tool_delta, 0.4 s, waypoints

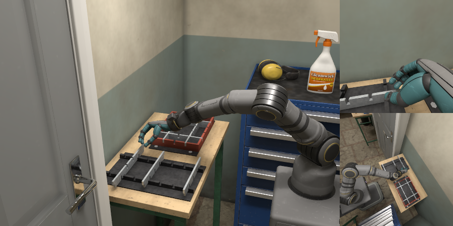R -107 652 1130, -59 69 -42, -63 -6 77, 16, tips 13 25 105, 20 54 105, 5 54 105. Base. Camera 731, -1 43 90, 100 2 0

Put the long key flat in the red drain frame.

R542486563540509464500t500499499i500500500m500500500 B500500500
